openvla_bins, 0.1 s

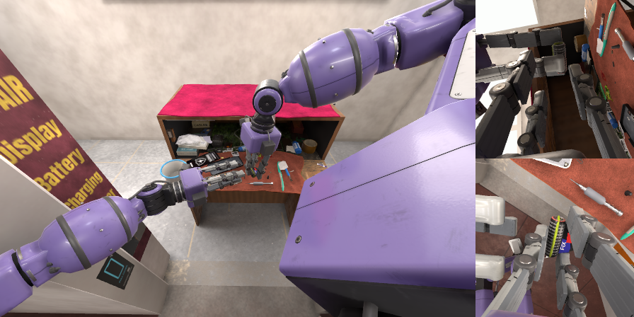R 50 35 554, -9 73 67, 94 -17 31, 17. L -11 54 536, 90 -24 36, -3 79 61, 34. Camera 1319, 0 -74 -67

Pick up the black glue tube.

127 128 128 128 127 126 19 129 129 129 133 128 132 68
